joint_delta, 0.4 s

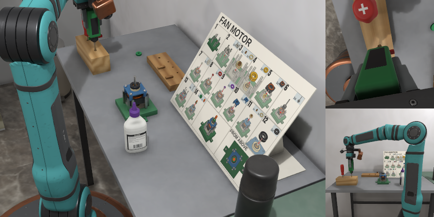R joints -45 -5 103 0 82 147, 444 382 184, 0 0 -100, 98 -21 0, 42. Camera -248 -828 889, 50 60 -62, 77 -64 0

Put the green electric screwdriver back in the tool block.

R500501516500484500486
